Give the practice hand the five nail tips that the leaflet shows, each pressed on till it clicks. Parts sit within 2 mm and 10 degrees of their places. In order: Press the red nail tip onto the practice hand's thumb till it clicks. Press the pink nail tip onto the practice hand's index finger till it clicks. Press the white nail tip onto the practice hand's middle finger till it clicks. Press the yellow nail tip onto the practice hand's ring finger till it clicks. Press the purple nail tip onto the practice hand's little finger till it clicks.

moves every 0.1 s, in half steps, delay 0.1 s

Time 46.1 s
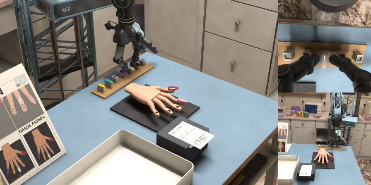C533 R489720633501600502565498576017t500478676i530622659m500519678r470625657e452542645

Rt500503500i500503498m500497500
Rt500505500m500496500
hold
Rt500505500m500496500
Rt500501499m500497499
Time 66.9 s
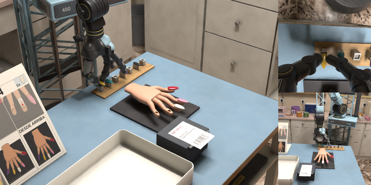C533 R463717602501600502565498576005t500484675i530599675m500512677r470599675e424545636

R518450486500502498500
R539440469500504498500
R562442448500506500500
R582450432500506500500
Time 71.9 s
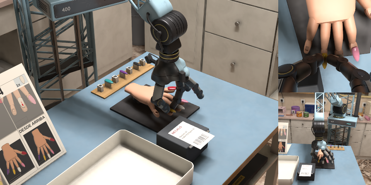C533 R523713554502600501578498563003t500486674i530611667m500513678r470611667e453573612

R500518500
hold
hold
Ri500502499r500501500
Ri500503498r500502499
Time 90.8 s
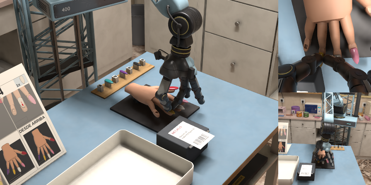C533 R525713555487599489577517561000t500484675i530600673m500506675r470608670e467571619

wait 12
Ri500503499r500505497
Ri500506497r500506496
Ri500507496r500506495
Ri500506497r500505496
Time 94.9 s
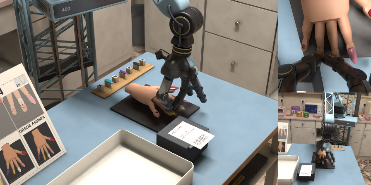C533 R526713556487599489577517561000t500483676i530608669m500504675r470613667e467571619

R494494497505500495500t500511496i500493504m500494497r500497502
R491490493510500489500i500493504m500493497r500494504
R487490488512500484500t500505499i500491504m500499500r500492505
R487494488515498480500t500498501i500518489m500505503r500510492
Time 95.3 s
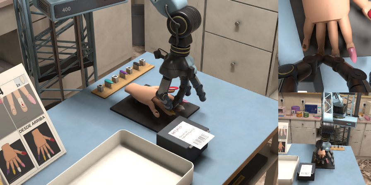C533 R526712556489599491577514562000t500486675i530601673m500505675r470611668e464570618

R489498490512498484500t500501501i500527482m500503503r500517487
R493500493510500489500t500503500m500501502
R498500498505500493500t500504500
R500500500503500496500t500500499
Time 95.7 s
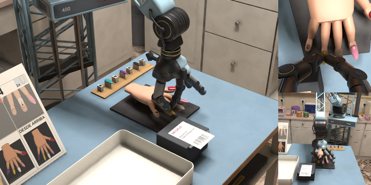C533 R523711554501600500578499563000t500486676i530621661m500508678r470622659e453572613

Rt500504498i500499500m500492497r500499500
Rt500508497i500495504m500487494r500496504
Rt500510496i500493506m500484492r500492506
Rt500505499i500492506m500492497r500492506
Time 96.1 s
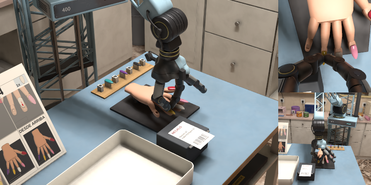C533 R523711554502600502578497563000t500487675i530622659m500506678r470622659e452572612

Rt500502499i500495504m500495498r500495504
R498502502t500498499i500501499m500502499r500502499
R498504502t500493500i500508494m500509500r500508494
R498508502t500492500i500509493m500512500r500508493
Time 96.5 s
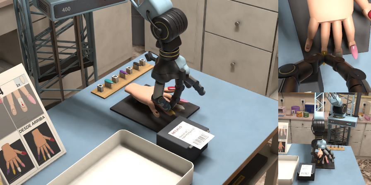C533 R523711554502600502578497563000t500487676i530616664m500507678r470617664e452572612

R500512500
R500512500m500505500
R500510500r500505496
R500508500r500505496
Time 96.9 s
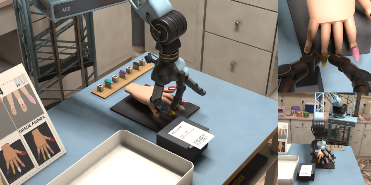C533 R523713554502600502578497563015t500480676i530624657m500518678r470621661e452573611

Rt500501500
Rm500501501r500501499
hold
R500502502500500502500
hold
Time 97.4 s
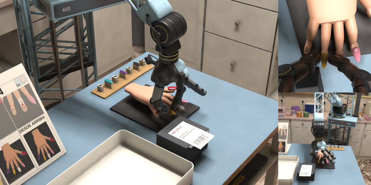C533 R523714554502600502578497563012t500480676i530624657m500516677r470624658e452573611

Rm500503501
Rt500502500m500499501r500501499
Rt500504500m500497501
Rt500504500
Rt500504500m500502500
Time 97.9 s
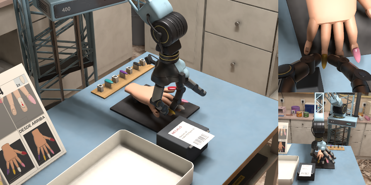C533 R523714554502600502578498563009t500482676i530624657m500514678r470623659e453573611

Rt500501500m500498499
Rt500504498i500498502m500493497r500499500
Rt500503498i500495504m500492497r500497503
Rt500504498i500493506r500496504
Ri500494505m500493498r500497502
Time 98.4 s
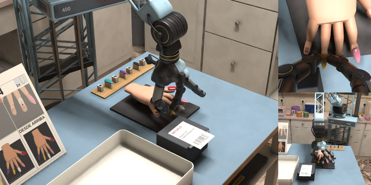C533 R523714554502600502578498563006t500483676i530623659m500513677r470619662e453573611

Ri500494505r500497502
R500498500
hold
R500498500i500499500r500503497
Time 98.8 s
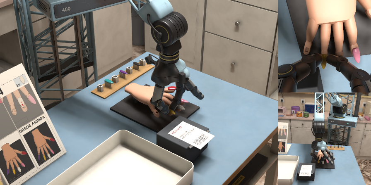C533 R523714554502600502578498563006t500483675i530616665m500513678r470612667e453573611

hold
hold
Rt500503499i500498501m500495498
Rt500501499i500499501m500498499r500502498
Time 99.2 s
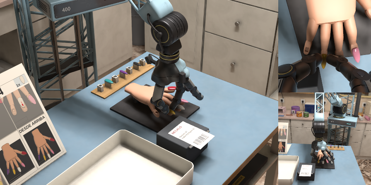C533 R523714554502600502578498563006t500483675i530614666m500513678r470610669e453573611

Rt500499500i500500501m500501500r500501499
hold
Rt500499500m500501500
Rt500499500m500501500
R500498500t500498500
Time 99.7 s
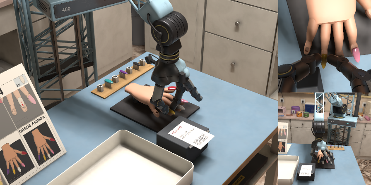C533 R523714554502600502578498563009t500482675i530614666m500514678r470606672e453573611

R500496500
R500494500t500499500i500502499m500502500r500508495
R498484500i500506495r500511492
R497472504500504500500r500509494
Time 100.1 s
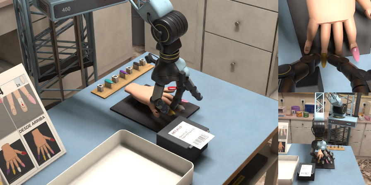C533 R523713554502600502578498563011t500481675i530615665m500516678r470607671e453573612

R490460517500520500500i500509492m500501500r500512490
R482456532500538500500i500509492r500510492
R473456547500556500500i500509492
R466466560500570500500i500508493r500507494
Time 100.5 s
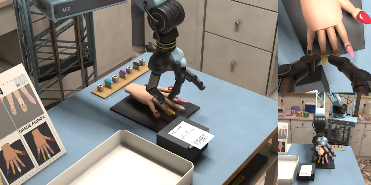C533 R520705558502600501588498547013t500481675i530619662m500517678r470619662e452566617

R463476566500578500500i500505496
R463480568502578500500i500504496
R461486567502578500500i500501499
R461490567502580502500
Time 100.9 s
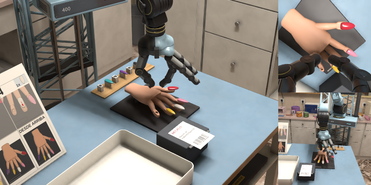C533 R513700572503600499600497493013t500481675i530624657m500517678r470624657e452553630

R461492567502580502500
R463494568502578500500
R461498565500578500500
R461500567500580502500
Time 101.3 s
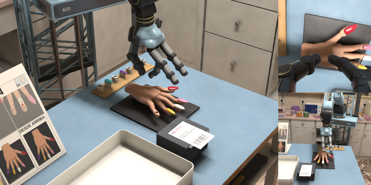C533 R506699584502600499584497445013t500481675i530625657m500517678r470625657e455543644

R463502568502580502500
R461504567502578500500
R461508565500578500500
R461510567500578502500
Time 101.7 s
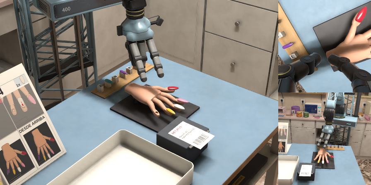C533 R496699600501600498533497406013t500481675i530625657m500517678r470625657e457537656

R463512568502578502500
R463516566502578500500
R461524565500578500500
R463530564500576502500
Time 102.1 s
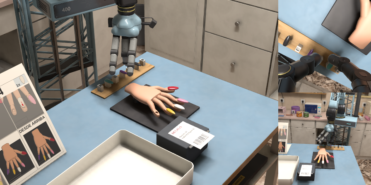C533 R490702612500600498483498401013t500481675i530625657m500517678r470625657e460534666

R470532555502562502500
R477536539502548500500
R485532522500528500500
R492526513500514502500
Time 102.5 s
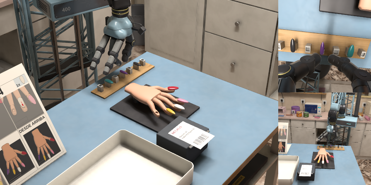C533 R483710624499600498438498422013t500481675i530625657m500517678r470625657e464534668

R499514506
hold
hold
hold
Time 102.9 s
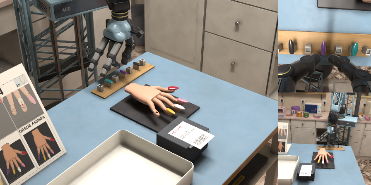C533 R482712625498600498435497424013t500481675i530625657m500517678r470625657e467536667

hold
R502508498
R504516499500500498500
R504526501
R504528501
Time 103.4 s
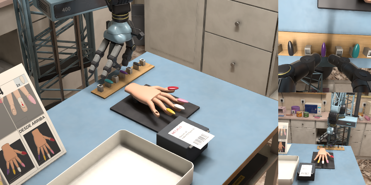C533 R483715625498600498436498424013t500481675i530625657m500517678r470625657e468537665

R502526500
R502520500
R500512500
R500506500
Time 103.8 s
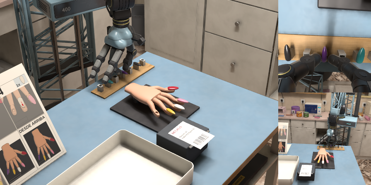C533 R483720625499600498436498423013t500481675i530625657m500517678r470625657e471540660

hold
hold
R498500500
hold
Rt500501500m500498500
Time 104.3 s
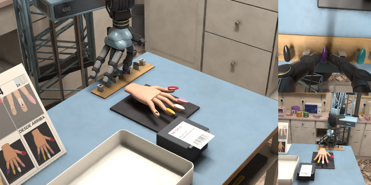C533 R483720625499600498436498423013t500481675i530625657m500517678r470625657e471541659

Rt500504500m500495500
hold
Rt500504500m500495500
Rt500501500m500498499
Rt500503499i500497502m500494497r500497502
